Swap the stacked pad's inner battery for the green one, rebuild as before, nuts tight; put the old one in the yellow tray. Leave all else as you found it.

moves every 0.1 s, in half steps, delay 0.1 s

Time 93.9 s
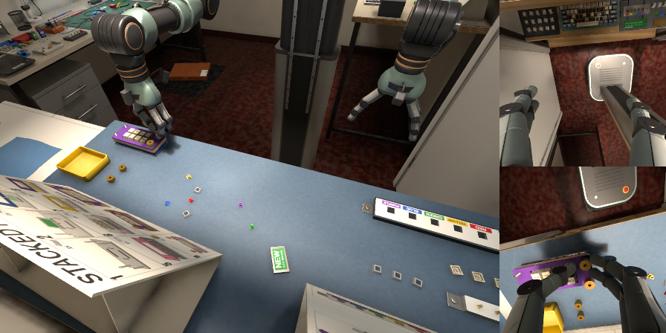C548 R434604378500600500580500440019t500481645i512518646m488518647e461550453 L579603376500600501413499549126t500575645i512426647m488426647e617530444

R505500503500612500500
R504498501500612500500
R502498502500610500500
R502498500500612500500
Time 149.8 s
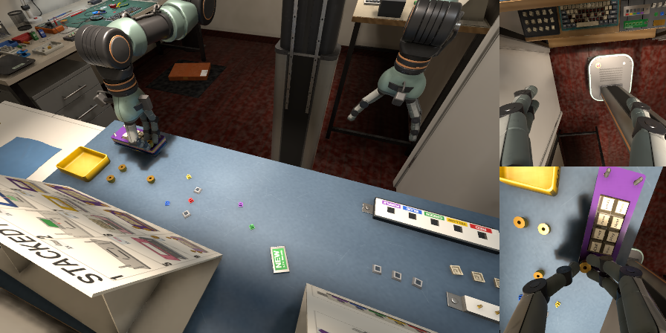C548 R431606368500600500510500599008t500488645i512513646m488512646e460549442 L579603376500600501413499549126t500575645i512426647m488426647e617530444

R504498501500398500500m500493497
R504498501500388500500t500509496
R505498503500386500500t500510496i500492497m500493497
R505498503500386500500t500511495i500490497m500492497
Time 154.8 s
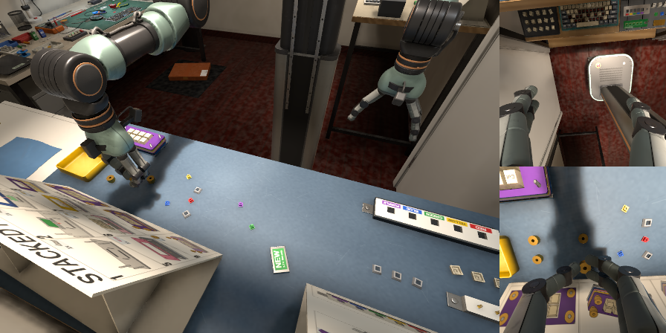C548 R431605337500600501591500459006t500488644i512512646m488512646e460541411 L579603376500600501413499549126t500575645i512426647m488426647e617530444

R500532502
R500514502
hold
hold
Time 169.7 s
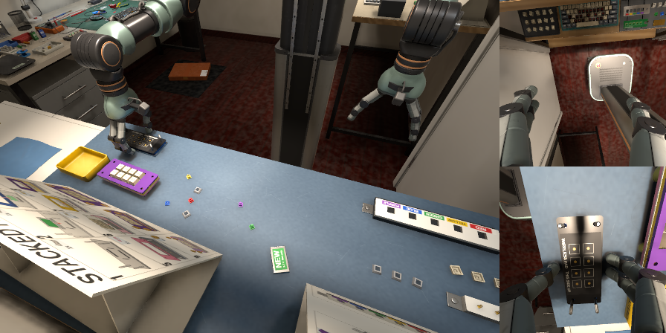C548 R419613378500600498463498407066t500458646i512541647m488541647e449547453 L579603376500600501413499549126t500575645i512426647m488426647e617530444

Rt500505500i500495500m500495500
Rt500505500i500495500m500495500
Rt500505500i500495500m500495500
Rt500500499i500495500m500495500
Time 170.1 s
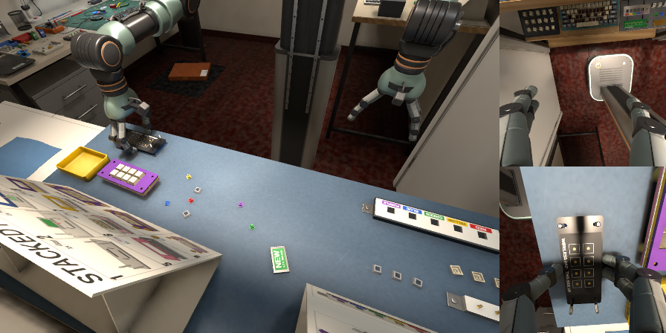C548 R419613379500600498463498407056t500463646i512536647m488536647e449547453 L579603376500600501413499549126t500575645i512426647m488426647e617530444

Rt500502500i500498500m500498500
Rt500507499i500496499m500497499
Ri500497499
Rm500497499
Ri500495500m500496500
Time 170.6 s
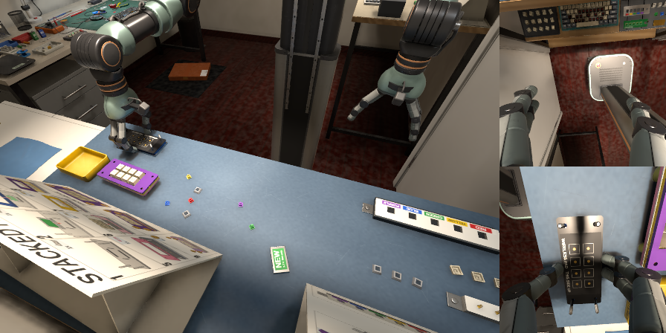C548 R419613379500600498463498407054t500463646i512535647m488535646e449547453 L579603376500600501413499549126t500575645i512426647m488426647e617530444

hold
hold
R500496502
R500492502
R500488500
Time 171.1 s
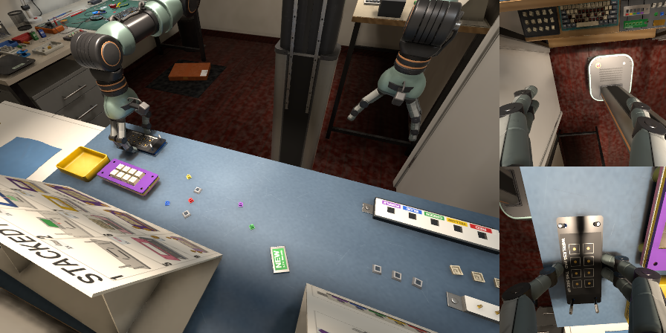C548 R418612379500600498463498407054t500463646i512535647m488535647e448547453 L579603376500600501413499549126t500575645i512426647m488426647e617530444

R500488500
R502488502
R502488502
R500488500
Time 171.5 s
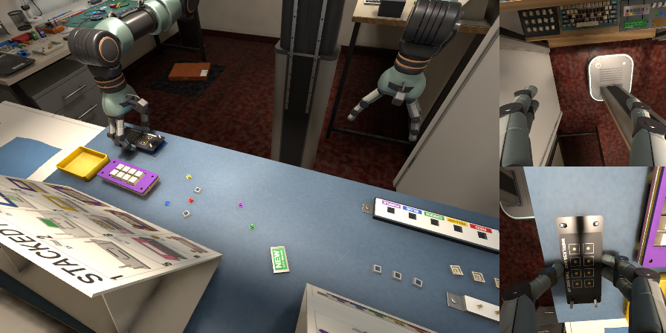C548 R419610379500600498463498407054t500463646i512535647m488535647e448547453 L579602376500600501413499549126t500575645i512426647m488426647e617530444

R500488500
R500488502
R500488502
R500488500
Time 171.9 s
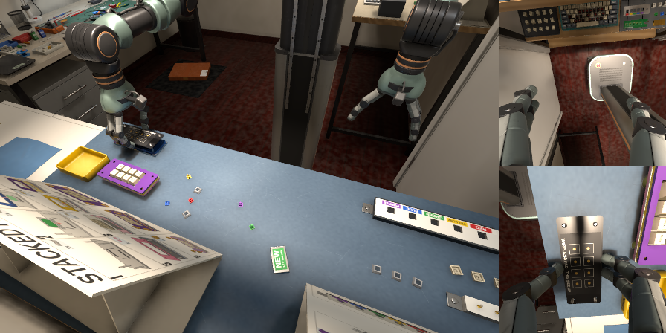C548 R419608379500600498463498407054t500463646i512535647m488535647e447546454 L579603376500600501413499549126t500575645i512426647m488426647e617530444

R500488500
R500490502
hold
hold
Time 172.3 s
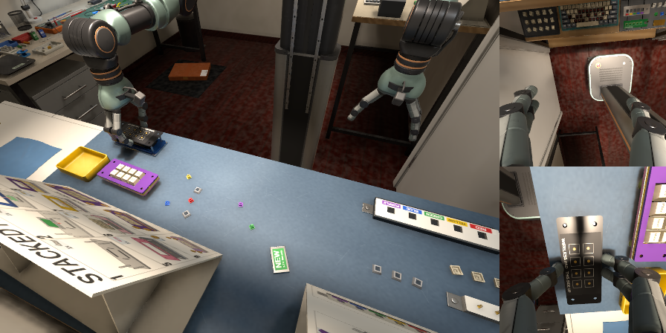C548 R418606379499600498463498407054t500463646i512535647m488535647e446546454 L579603376500600501413499549126t500575645i512426647m488426647e617530444

R502498500
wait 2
R502486498
R503474491
R502478477
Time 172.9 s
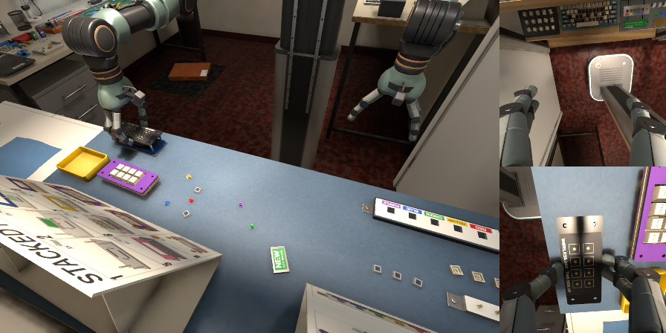C548 R419605378500600498463498407054t500463646i512535647m488535647e446546454 L579603376500600501413499549126t500575645i512426647m488426647e617530444

R505490460500502500500
R508496440
R511498423500502500500
R513498414500502500500
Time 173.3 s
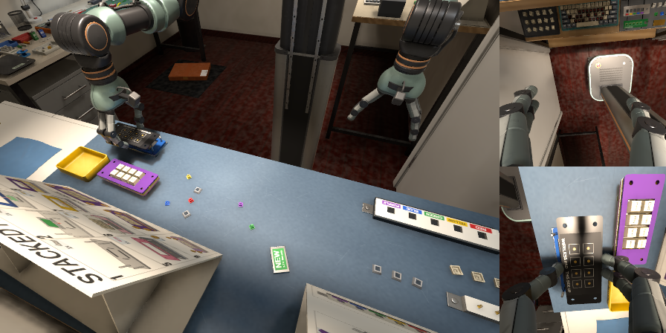C548 R419602370500600498462498408054t500463646i512535647m488535647e449547444 L579602377500600501413499549126t500575645i512426647m488426647e617530444

R511498415500502500500
R509498425500502502500
R508500442500502502500
R508508462498502500500
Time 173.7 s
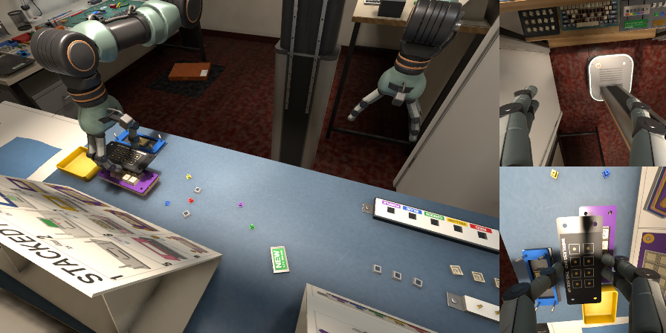C548 R422602351499600499460499408054t500463646i512535647m488535647e453545425 L579603376500600501413499549126t500575645i512426647m488426647e617530444

R504516479
R503522491
R500524498
R500516502
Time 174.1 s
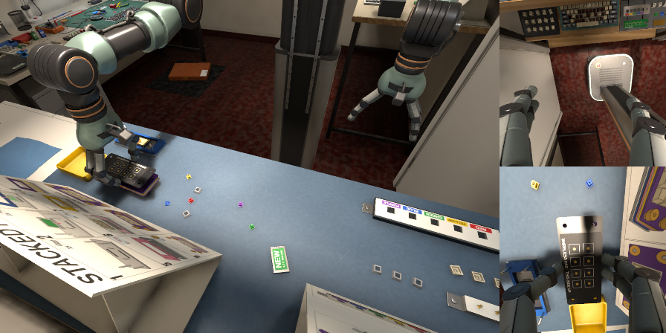C548 R423606345499600499460498409054t500463646i512535647m488535647e454544419 L579603376500600501413499549126t500575645i512426647m488426647e617530444

hold
hold
hold
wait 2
R499498504
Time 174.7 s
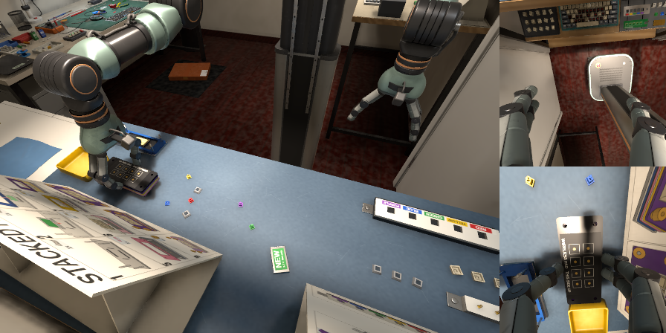C548 R423608345499600498460498409054t500463646i512535647m488535647e455544419 L579603376500600501413499549126t500575645i512426647m488426647e617530444

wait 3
Rt500503500i500498500m500498500
Rt500501500i500499500m500499500
Rt500498500i500502500m500502500
Rt500497500i500503500m500503500
Rt500496500i500504500m500504500
Rt500494500i500507500m500506500
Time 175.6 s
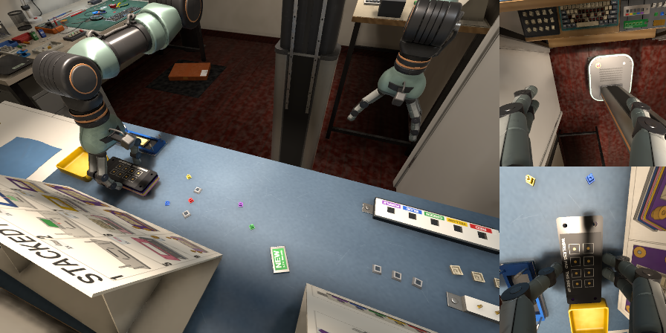C548 R423608345499600498460498409059t500461646i512537647m488537647e454544419 L579603376500600501413499549126t500575645i512426647m488426647e617530444

Rt500496500
hold
hold
Ri500500499
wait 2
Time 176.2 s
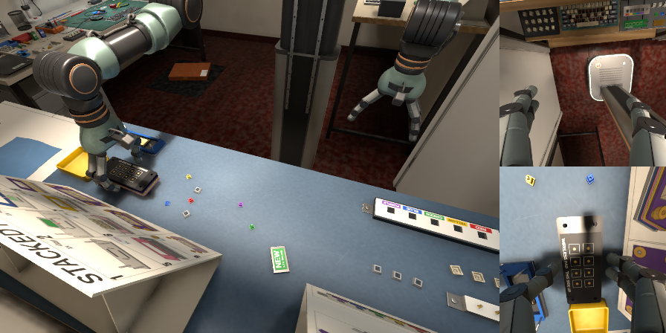C548 R423608345499600498460498409068t500457646i512543647m488542647e454544419 L579603376500600501413499549126t500575645i512426647m488426647e617530444

R500484502
R500470502
R500468502
R501472504
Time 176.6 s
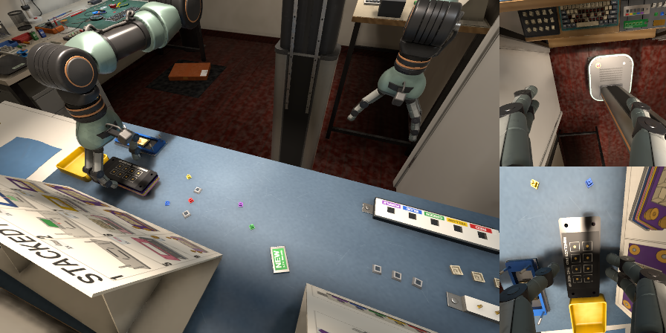C548 R423604345499600498460498409068t500457646i512542646m488542647e454544419 L579603376500600501413499549126t500575645i512426647m488426647e617530444

R501482504
R500492502
hold
hold
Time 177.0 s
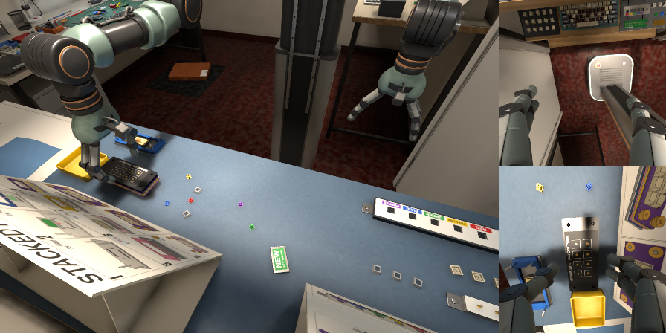C548 R423601345499600498460498409068t500457646i512542646m488542647e454544419 L579603376500600501413499549126t500575645i512426647m488426647e617530444

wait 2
Rt500498500i500502501m500502500
Rt500490502i500509502m500510501
Rt500483502i500519502m500521501
Rt500475500i500523500m500527500
Rt500477498i500523498
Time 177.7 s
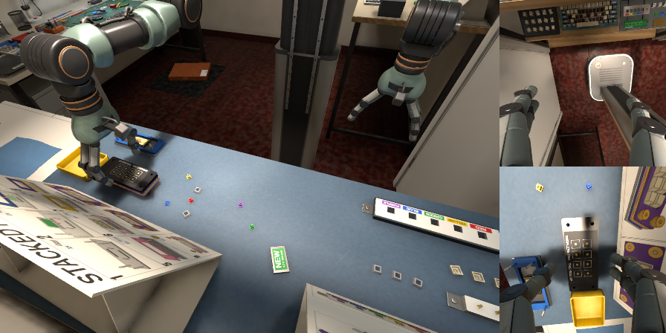C548 R423601345499600498460498409086t500448647i512551648m488551648e454544419 L579603376500600501413499549126t500575645i512426647m488426647e617530444

Rm500514498
hold
Rm500503499
hold
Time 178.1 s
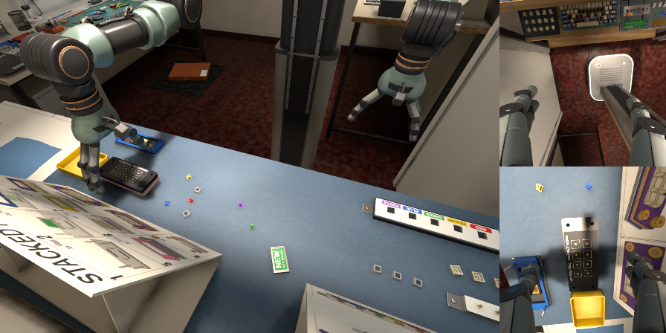C548 R423601345499600498460498409126t500425646i512573647m488573647e454544419 L579603376500600501413499549126t500575645i512426647m488426647e617530444

R499498516t500509500i500491500m500492500
R497498543t500512500i500488500m500488500
R492498572500498500500t500511500i500488500m500488500
R489498597t500509499i500489499m500489499
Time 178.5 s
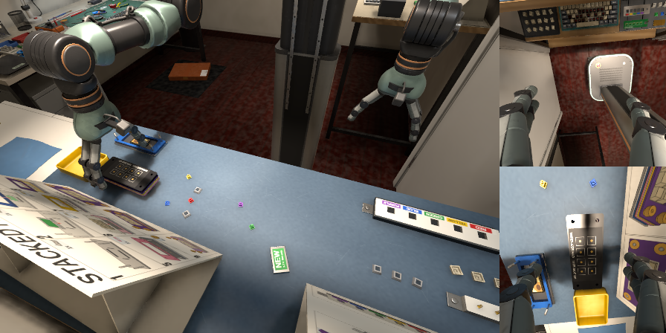C548 R422601349499600498460498409117t500432646i512566647m488567647e454545423 L579603376500600501413499549126t500575645i512426647m488426647e617530444

R487498608500496500500t500507500i500489500m500489500
R488498602t500506500i500488500m500489500
R491502585502498500500t500506500i500488499m500488500
R494506556t500507500i500488496m500488497
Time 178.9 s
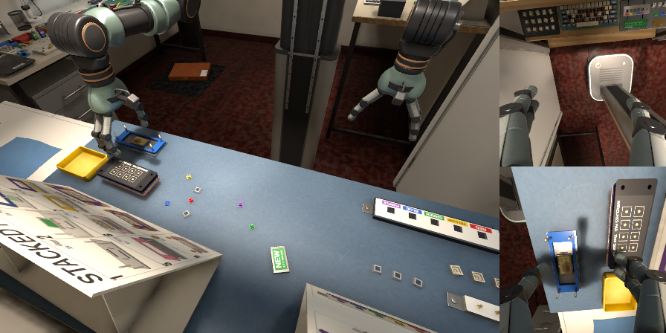C548 R419601371499600498462498408094t500442646i512552647m488553647e448547446 L579602377500600501413499549126t500575645i512426647m488426647e617530444

R497506531t500508500i500488490m500488492
R500502512t500508500i500490489m500487486
Rt500509497i500496493m500496493
R500498500t500509493i500497494m500497493
